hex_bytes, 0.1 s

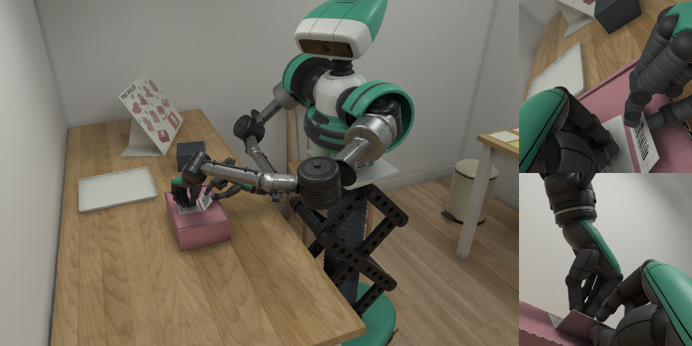R -170 656 1089, -86 43 -29, -44 -90 -2, 0, tips 15 37 124, 17 56 125, 7 45 63, -10 43 56, -22 42 51. L -219 669 1066, -6 100 8, 46 10 -88, 0, tips 11 -48 120, 19 -47 124, 2 -49 124, -13 -51 122, -28 -53 109. Base. Camera 1605, -1 47 88, 100 2 0

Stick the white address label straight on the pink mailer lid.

800800800800800800E2B7FF7EA8028008008008007FE8208007FC8198017FC8178027FB7FC800800800FF17F980E80F800800800800800800800800800800800800800800800
